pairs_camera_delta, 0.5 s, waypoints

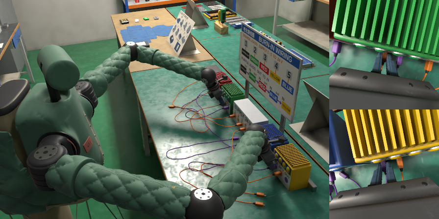R 465 246 1402, 48 69 54, 23 50 -84, 13. L 337 -38 1881, 47 70 54, 22 50 -84, 13. Camera 1024, -7 -85 -52

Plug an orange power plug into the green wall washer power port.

R: position x=+7 y=-2 z=+0 rotation rx=-0.1 ry=+0.2 rz=-0.6 grip=-13 | L: position x=+0 y=+0 z=+0 rotation rx=-0.1 ry=-0.1 rz=-0.4 grip=-13
